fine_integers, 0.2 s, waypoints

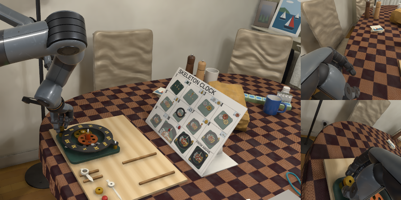R 398 -99 67, 2 -1 -100, 77 64 1, 21, tips 17 27 124, 25 64 125, 6 65 125, -13 40 66. L 496 167 175, 18 -51 -84, -87 -48 11, 13, tips 16 -26 123, 25 -67 125, 6 -43 74, -13 -40 67. Base. Camera -12 -1092 736, 59 68 -44, 79 -61 11
39782,-9922,6652,13315,28230,-48,2067,1669,2738,12362,2507,6425,12494,560,6485,12478,-1309,4001,6621,49600,16723,17528,23532,-13381,5950,1293,1630,-2565,12344,2531,-6688,12503,560,-4328,7440,-1311,-4029,6668,0,0,0

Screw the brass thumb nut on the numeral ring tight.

39786,-9933,6667,14172,27812,-60,326,1669,3108,12383,2407,5825,12494,560,5985,12478,-1315,4000,6631,49592,16753,17525,23531,-13378,5952,1354,1637,-2551,12347,2475,-6697,12500,560,-4329,7450,-1313,-4029,6678,-14,-2,0
